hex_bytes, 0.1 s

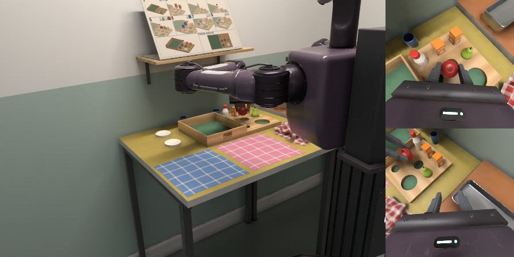R 426 422 1571, -63 76 12, 19 -1 98, 41. L 211 460 1450, 12 77 63, 98 0 -19, 42. Base. Camera 539, -2 35 94, 100 6 0

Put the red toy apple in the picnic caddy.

800800800800800800A1381282A87E800800800A41800800800
